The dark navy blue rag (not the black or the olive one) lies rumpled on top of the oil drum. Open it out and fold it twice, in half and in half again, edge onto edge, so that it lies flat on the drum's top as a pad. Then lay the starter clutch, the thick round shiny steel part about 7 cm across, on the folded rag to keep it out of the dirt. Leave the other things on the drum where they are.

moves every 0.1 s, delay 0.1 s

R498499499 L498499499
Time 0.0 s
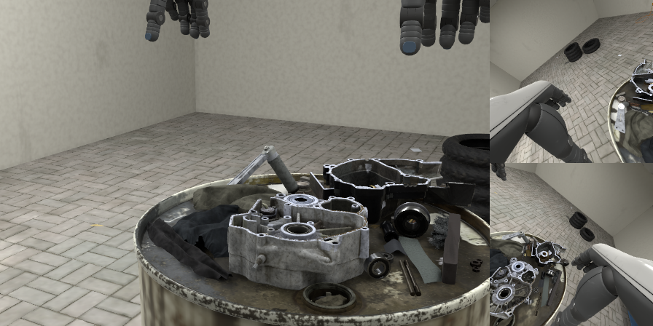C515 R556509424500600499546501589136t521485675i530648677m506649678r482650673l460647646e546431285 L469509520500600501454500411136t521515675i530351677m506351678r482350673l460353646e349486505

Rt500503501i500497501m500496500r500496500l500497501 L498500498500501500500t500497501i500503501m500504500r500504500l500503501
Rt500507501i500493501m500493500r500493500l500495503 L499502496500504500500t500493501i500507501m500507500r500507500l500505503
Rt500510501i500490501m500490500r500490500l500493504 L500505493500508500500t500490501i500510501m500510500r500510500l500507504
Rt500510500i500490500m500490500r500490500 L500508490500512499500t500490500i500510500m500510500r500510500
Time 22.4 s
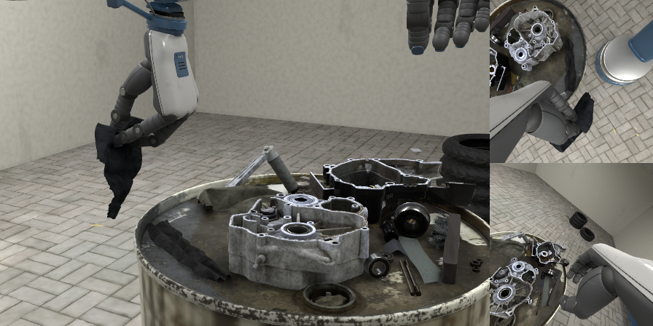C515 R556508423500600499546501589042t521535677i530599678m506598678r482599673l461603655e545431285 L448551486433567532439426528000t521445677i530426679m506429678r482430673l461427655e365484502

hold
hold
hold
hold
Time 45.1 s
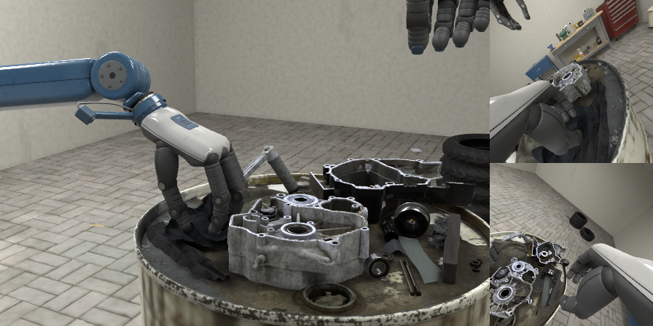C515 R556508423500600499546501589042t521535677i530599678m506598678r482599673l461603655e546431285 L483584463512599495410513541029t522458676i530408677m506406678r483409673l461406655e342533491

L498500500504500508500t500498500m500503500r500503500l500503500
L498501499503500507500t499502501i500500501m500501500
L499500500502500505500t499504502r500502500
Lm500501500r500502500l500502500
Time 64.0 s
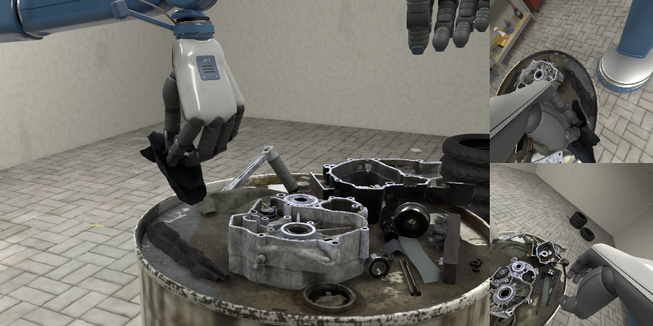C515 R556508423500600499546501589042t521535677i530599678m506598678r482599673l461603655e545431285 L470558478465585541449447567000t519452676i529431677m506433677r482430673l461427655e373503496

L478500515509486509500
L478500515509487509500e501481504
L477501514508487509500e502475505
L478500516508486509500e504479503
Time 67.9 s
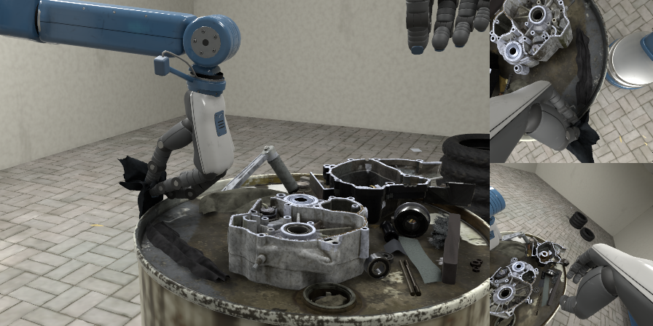C515 R556508423500600499546501589042t521535677i530599678m506598678r482599673l461603655e545431285 L465576485434569529437428529000t519451676i529432677m506432677r482430673l461427655e379499495

L511501495496500491500
L511501495496499491500
L511501494496499490500
L510501494496500490500
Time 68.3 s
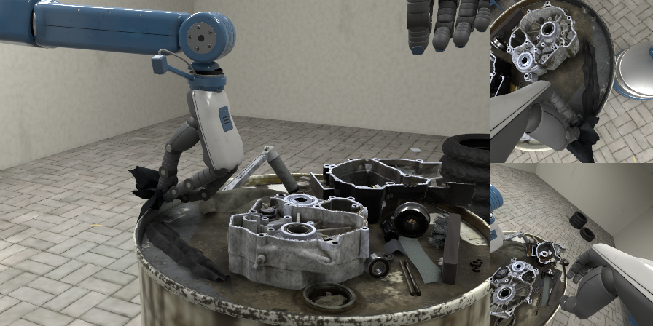C515 R556508423500600499546501589042t521535677i530599678m506598678r482599673l461603655e545431285 L470577483442578526429437532000t519451676i529431677m506432677r482430673l461427655e377502495

L509501495496500491500
L506501497497500493500
L505500498498500495500
L502499499499500497500
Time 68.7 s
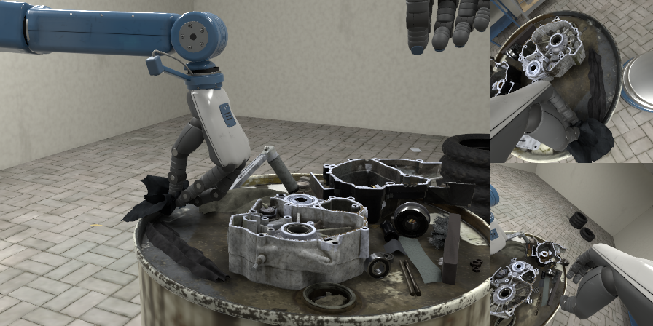C515 R556508423500600499546501589042t521535677i530599678m506598678r482599673l461603655e545431285 L475579481452585521422448535000t519451676i529431677m506432677r482430673l461427655e374505496

hold
L498499499
hold
hold
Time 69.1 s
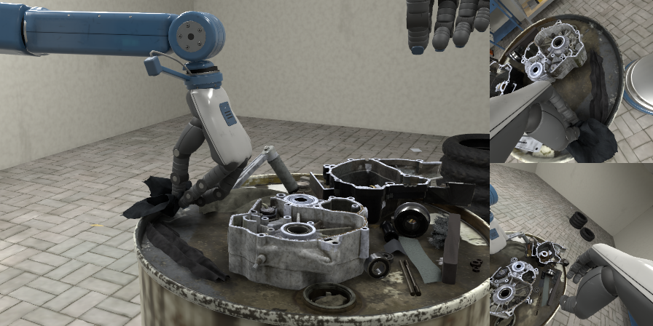C515 R556508423500600499546501589042t521535677i530599678m506598678r482599673l461603655e545431285 L476579481454587520421450536000t519451676i529431677m506432677r482430673l461427655e373506496

L500499500499500499500
L503499500499500497500
L507500499498500495500e501502499
L510500499497500494500
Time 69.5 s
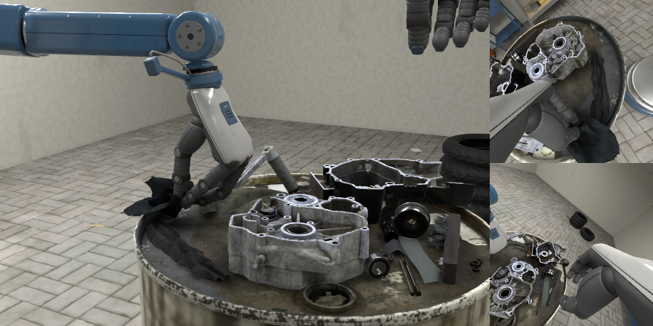C515 R556508423500600499546501589042t521535677i530599678m506598678r482599673l461603655e545431285 L478579481457589519419453537000t519451676i529431677m506432677r482430673l461427655e372506496

L511500499497500493500
L512500498497500491500
L511501496496500490500
L510501495495499490500
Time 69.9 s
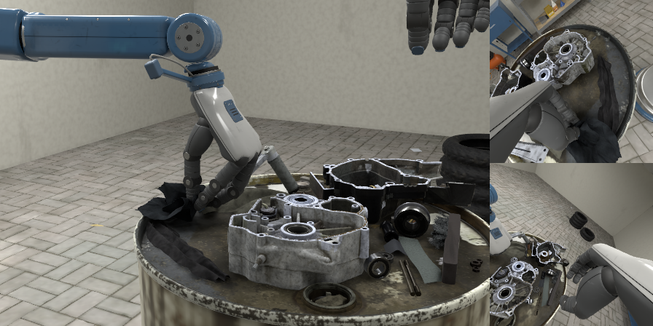C515 R556508423500600499546501589042t521535677i530599678m506598678r482599673l461603655e545431285 L483580480466593515415463538000t519451676i529431677m506432677r482430673l461427655e371508495

L509502493495499489500
L509501493495500488500
L508502492495500488500
L507502493495500488500
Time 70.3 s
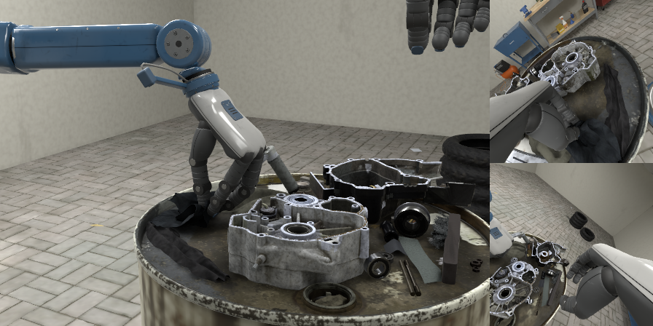C515 R556508423500600499546501589042t521535677i530599678m506598678r482599673l461603655e545431285 L489581477483598507410481540000t519451676i529431677m506432677r482430673l461427655e365516495

L506502492495500487500
L506501492494500487500
L505502492494500488500
L505502492495500489500
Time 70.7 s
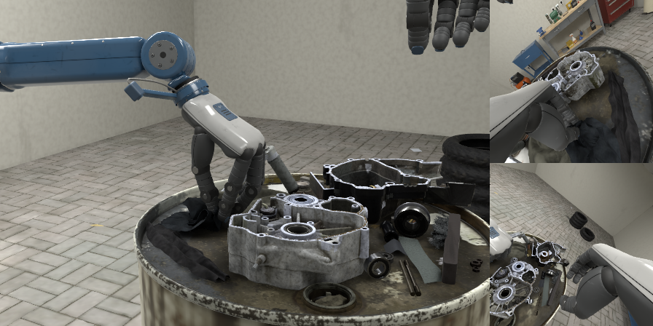C515 R556508423500600499546501589042t521535677i530599678m506598678r482599673l461603655e545431285 L493582473500600500409500541000t519451676i529431677m506432677r482430673l461427655e358524493

L503502495496499491500
L502501496497499494500
hold
hold
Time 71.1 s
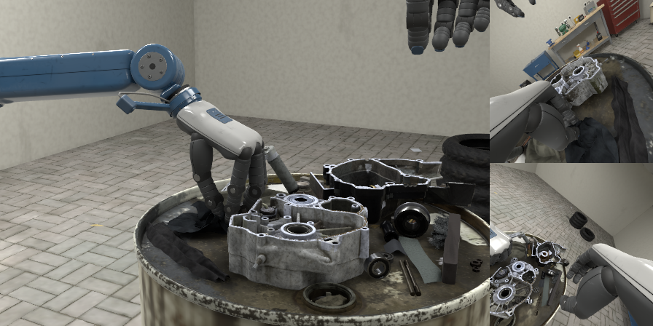C515 R556508423500600499546501589042t521535677i530599678m506598678r482599673l461603655e545431285 L495583471509599495409510541000t519451676i529431677m506432677r482430673l461427655e355529492

L499498500500500499500
hold
hold
hold
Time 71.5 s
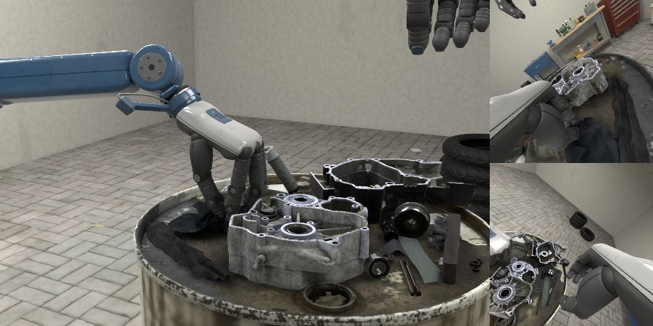C515 R556508423500600499546501589042t521535677i530599678m506598678r482599673l461603655e545431285 L495583471510599495409511541000t519451676i529431677m506432677r482430673l461427655e354529491

L498500499
L499501499
L499503499e504499500
L499505499
L498505500
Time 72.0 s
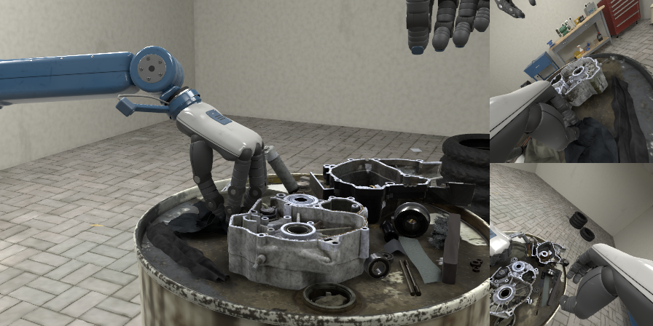C515 R556508423500600499546501589042t521535677i530599678m506598678r482599673l461603655e545431285 L495584471510599495409511541000t519451676i529431677m506432677r482430673l461427655e354529492

L499499500
L499499500
hold
L498500499
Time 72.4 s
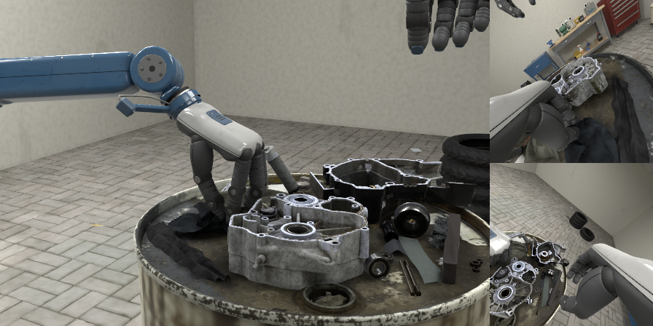C515 R556508423500600499546501589042t521535677i530599678m506598678r482599673l461603655e545431285 L496584471510599496409511541000t519451676i530431677m506432677r482430673l461427655e355529492

hold
hold
L498499499
L497497501499500498500
L497494503498500496500
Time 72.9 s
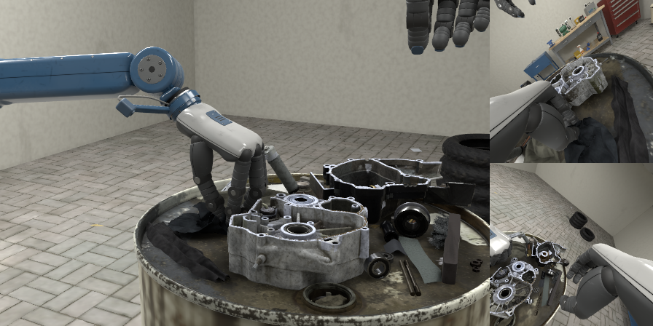C515 R556508423500600499546501589042t521535677i530599678m506598678r482599673l461603655e545431285 L495584471510599495409511541000t519451676i530431677m506432677r482430673l461427655e354529492

L495490505497500494500
L494487507497500492500
L492487509496500490500
L491489509495500490500
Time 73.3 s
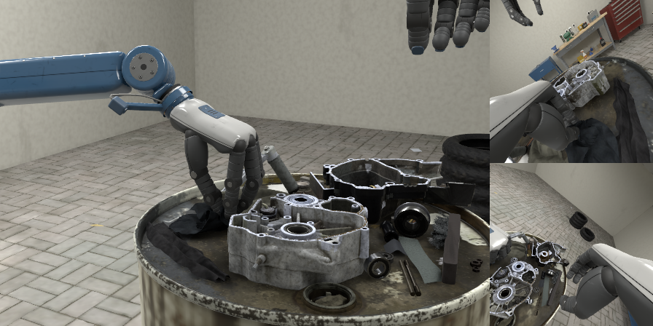C515 R556508423500600499546501589042t521535677i530599678m506598678r482599673l461603655e545431285 L494580473519598492411521540000t519451676i530431677m506432677r482430673l461427655e347532491

L489492509496500491500
L487495509496500492500
L486497509497500493500
L485498510497500494500
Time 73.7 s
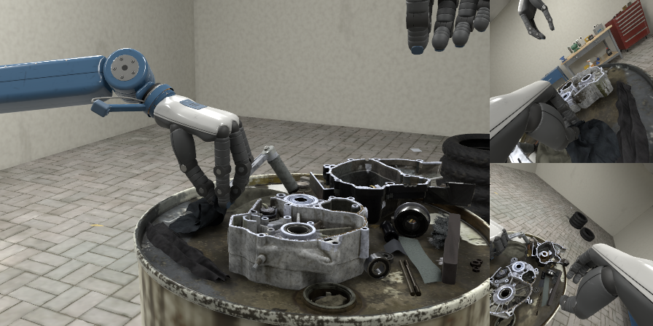C515 R556508423500600499546501589042t521535677i530599678m506598678r482599673l461603655e545431285 L491577476530594487414533539000t519451676i530431677m506432677r482430673l461427655e340536490

L486499507497500496500
L487501505498500498500
L488502503
L488502501
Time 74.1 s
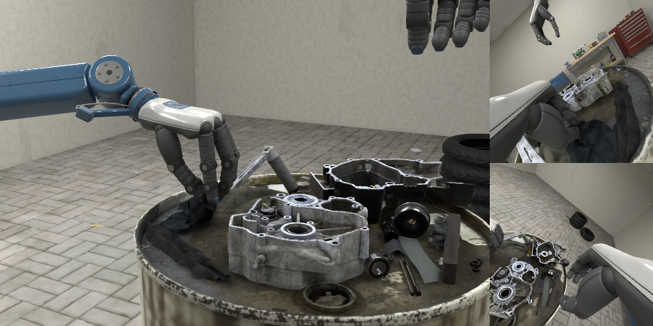C515 R556508423500600499546501589042t521535677i530599678m506598678r482599673l461603655e545431285 L486577480536592484416540538000t519451676i530431677m506432677r482430673l461427655e332540487

L489502499501500501500
L490502500501500502500e496495503
L492502500
L494501500500501501500
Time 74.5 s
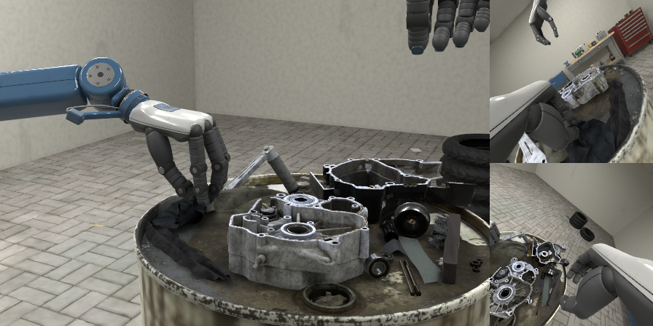C515 R556508423500600499546501589042t521535677i530599678m506598678r482599673l461603655e545431285 L482578480535592485416538538000t519451676i530431677m506432677r482430673l461427655e329539488

hold
L498498500
hold
hold
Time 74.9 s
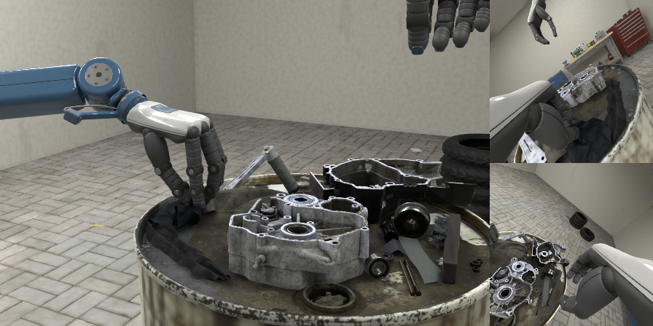C515 R556508423500600499546501589042t521535677i530599678m506598678r482599673l461603655e545431285 L481578480534593484416538539000t519451676i530431677m506432677r482430673l461427655e328538488

L498499499501500502500
L497500498502500504500
L496501496503500507500
L495502495505500510500
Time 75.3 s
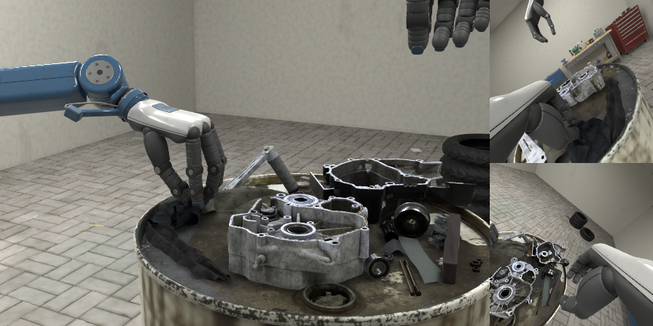C515 R556508423500600499546501589042t521535677i530599678m506598678r482599673l461603655e545431285 L480579480530594486414533539000t519451676i530431677m506432677r482430673l461427655e329537489

L496502495506500512500
L497502495506500513500
L498503495506500513500
L499503497506500512500
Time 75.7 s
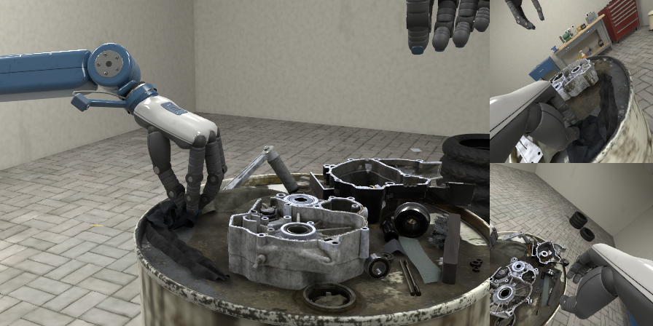C515 R556508423500600499546501589042t521535677i530599678m506598678r482599673l461603655e545431285 L478581478511599495410512541000t519451676i529431677m506432677r482430673l461427655e336529494

L499503497504500509500
L499501498503500506500
hold
hold
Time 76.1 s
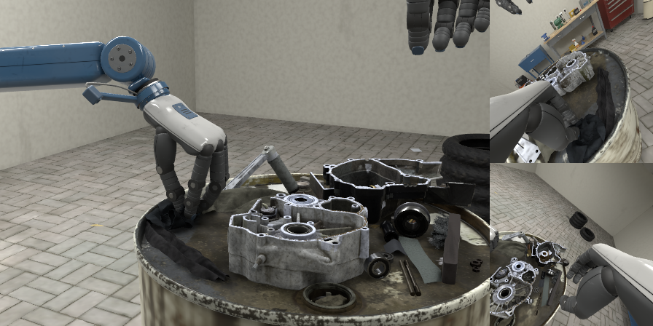C515 R556508423500600499546501589042t521535677i530599678m506598678r482599673l461603655e545431285 L478582478501600499409502541000t519451676i529431677m506432677r482430673l461427655e341526495

hold
hold
L499500499
L499502499
L499504499
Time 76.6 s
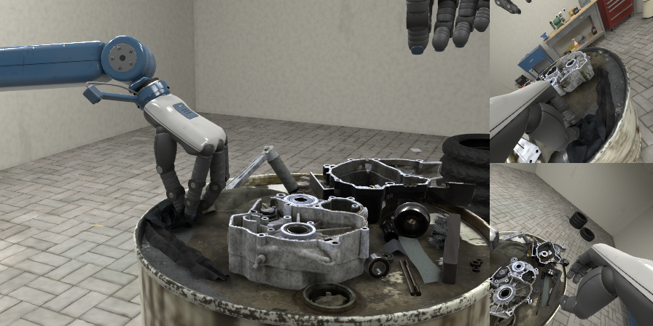C515 R556508423500600499546501589042t521535677i530599678m506598678r482599673l461603655e545431285 L478582478502600499409502541000t519451676i529431677m506432677r482430673l461427655e341525495

L498505499
L498505500
L498506500
L498507500
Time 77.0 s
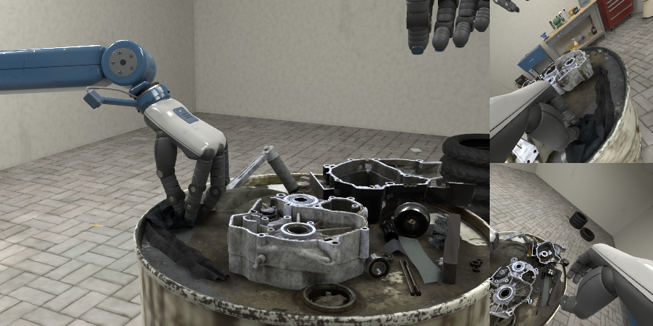C515 R556508423500600499546501589042t521535677i530599678m506598678r482599673l461603655e545431285 L478584478502600499409502541000t519451676i529431677m506432677r482430673l461427655e341526495

L499499500
hold
L499500500
hold
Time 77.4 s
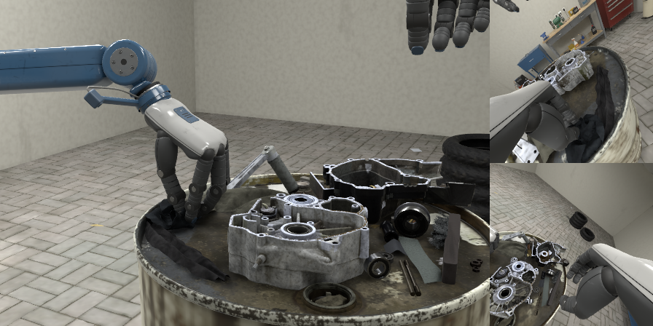C515 R556509423500600499546501589042t521535677i530599678m506598678r482599673l461603655e545431285 L478584478501600499409502541000t519451676i529431677m506432677r482430673l461427655e342526495

hold
hold
hold
L500500499
L502500498
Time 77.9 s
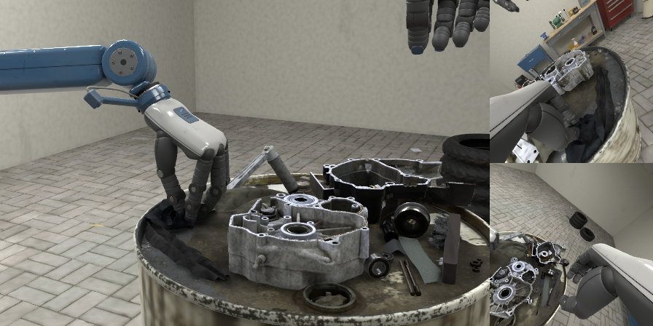C515 R556508423500600499546501589042t521535677i530599678m506598678r482599673l461603655e545431285 L478584478502600499409502541000t519451676i529431677m506432677r482430673l461427655e342526495

L506500496
L510500495500500499500
L513500494
L514500494
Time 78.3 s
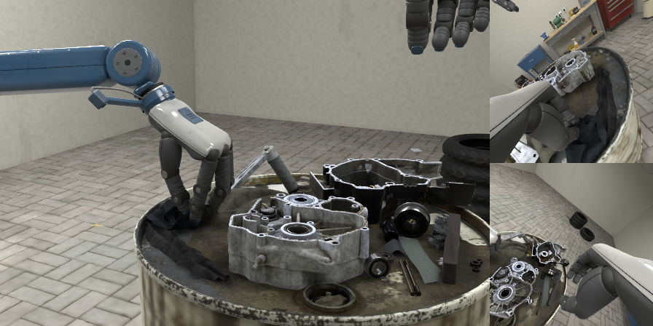C515 R556508423500600499546501589042t521535677i530599678m506598678r482599673l461603655e545431285 L480584477502600499409502541000t519451676i529431677m506432677r482430673l461427655e344527494

L515500494499500498500
L514500494
L514500493
L514500493
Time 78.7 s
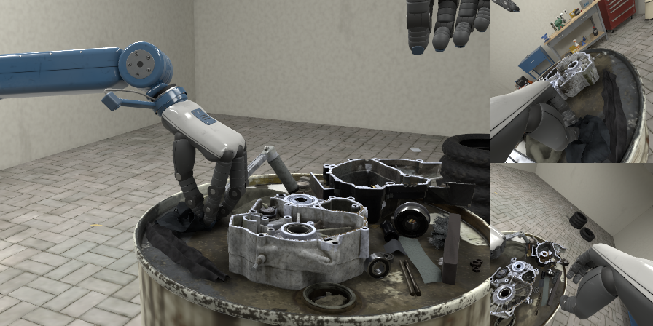C515 R556508423500600499546501589042t521535677i530599678m506598678r482599673l461603655e545431285 L487584474503600498409503541000t519451676i529431677m506432677r482430673l461427655e351528493

L514499494500500498500
L513499494
L510500495
L506500496
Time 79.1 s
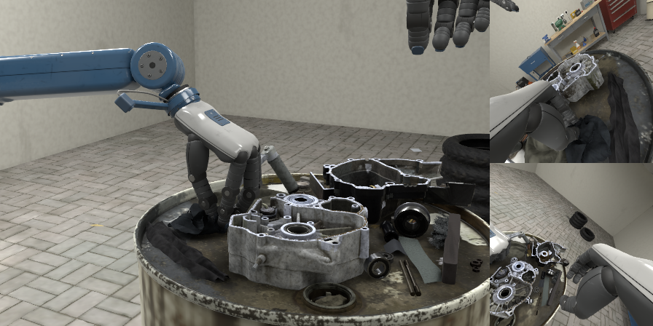C515 R556508423500600499546501589042t521535677i530599678m506598678r482599673l461603655e545431285 L493584472504600498409504541000t519451676i529431677m506432677r482430673l461427655e356528491

L502500499
L500500500
hold
L499500500500500499500
hold
L498500500500500499500i499507498m500502499r500499500
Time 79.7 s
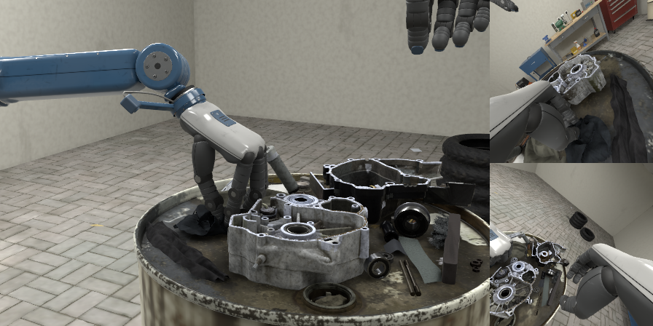C515 R556508423500600499546501589042t521535677i530599678m506598678r482599673l461603655e545431285 L495584471505600498409505541000t519451676i529431677m506432677r482430673l461427655e357529491

L496500502499500496500t503493498i500496501m500494500r499492500l499493501
L494499504497500493500t503505500i501484501m500481501r500482501l499483501
L494499504496499492500t502513501i500482499m500477501r500479501l500480500
L497499501496500491500t501516502i500479500m500486499r501488499l501487500
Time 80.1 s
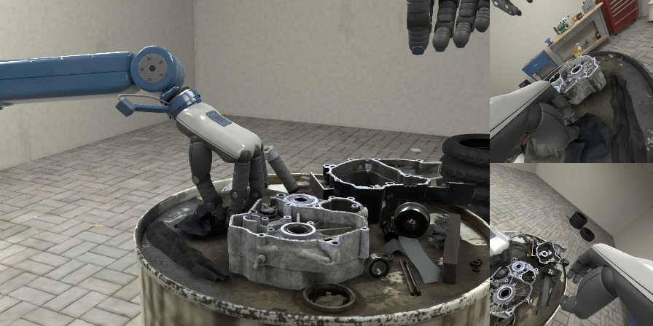C515 R556508423500600499546501589042t521535677i530599678m506598678r482599673l461603655e545431285 L494584472511599496410511541009t521451675i530421678m506420678r482417674l460415656e352532490

L499499500496500491500t500514502i500486500m500489500r500490499l501489500
L499499500496500491500t500512501
L499500500496500492500t500511502
L499501500496499493500
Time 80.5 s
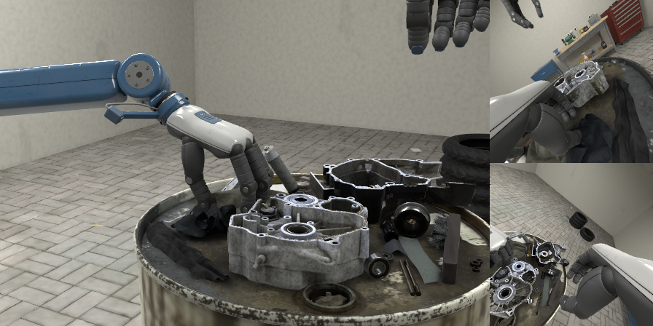C515 R556508423500600499546501589042t521535677i530599678m506598678r482599673l461603655e545431285 L495583472521597491411523540035t521461676i530404678m506405678r482404673l461401655e348536489

L499501500497499493500t500508502
L499501500497500493500
L500501500497500493500
L501502499498500495500t500504501
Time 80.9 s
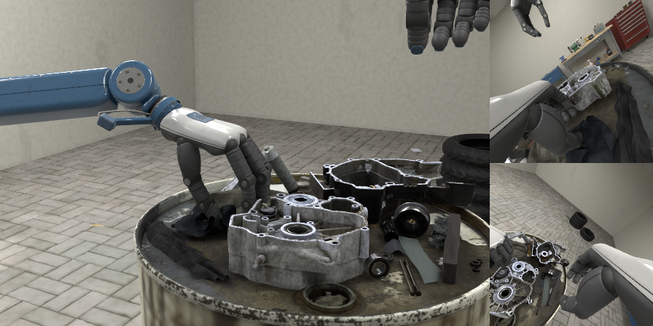C515 R556508423500600499546501589042t521535677i530599678m506598678r482599673l461603655e545431285 L495581472531594486414534539041t522466677i530404678m506404678r482403673l461400655e343541486

L501502498499500497500
L502502498499500498500t500502500
Lt500501500
hold
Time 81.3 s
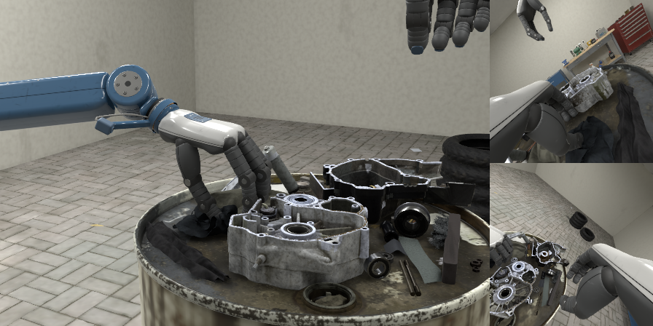C515 R556508423500600499546501589042t521535677i530599678m506598678r482599673l461603655e545431285 L496581471534593485415537538041t522466677i530404678m506404678r482403673l461400655e343542485

Lt500501500
Lt500501500
Lt500500501
L499499499
L499495499500500500500
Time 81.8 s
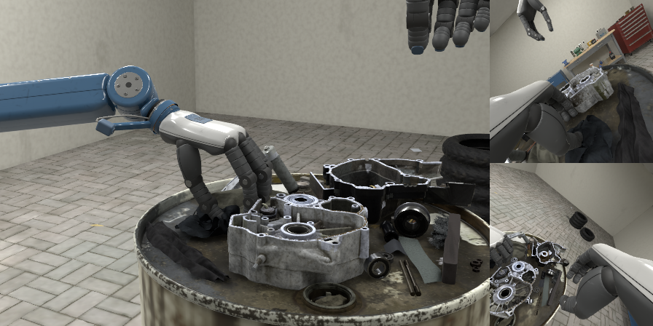C515 R556508423500600499546501589042t521535677i530599678m506598678r482599673l461603655e545431285 L496581471534593485415537538039t522464677i530404678m506404678r482403673l461400655e343542485

L499490500
L498484500501500501500
L496482500502500503500t500499499e504484510
L493482500503501505500t500498499
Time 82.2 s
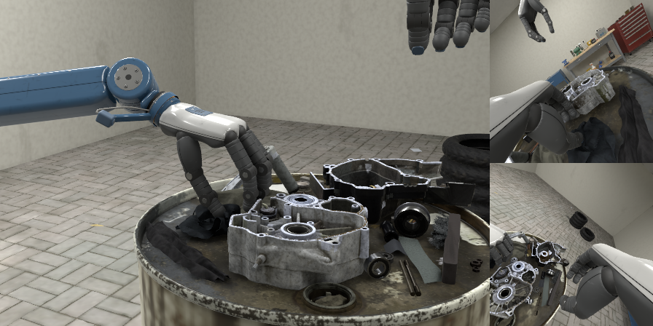C515 R556508423500600499546501589042t521535677i530599678m506598678r482599673l461603655e545431285 L496577471533593486415536538040t521465678i530404678m506404678r482403673l461400655e343540486

L488484500504502508500
L484486499505503511500
L483487500506503513500
L483488500506502513500
